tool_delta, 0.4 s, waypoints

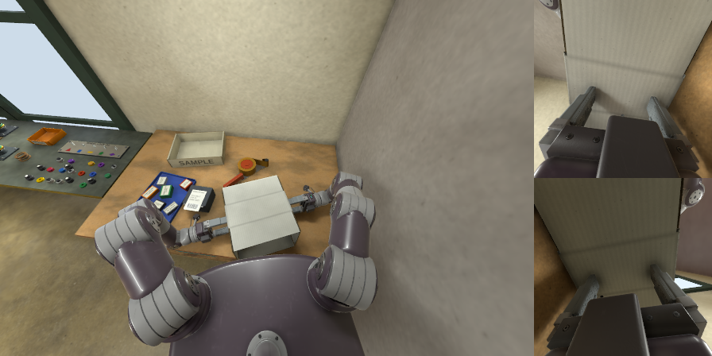R 101 766 401, -96 0 -28, 0 -100 -1, 94. L -177 769 316, 96 0 29, 0 100 0, 94. Base. Camera 860, 0 80 60, 100 0 0

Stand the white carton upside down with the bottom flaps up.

R501512504500500503501 L501487503499500497501 B500500500
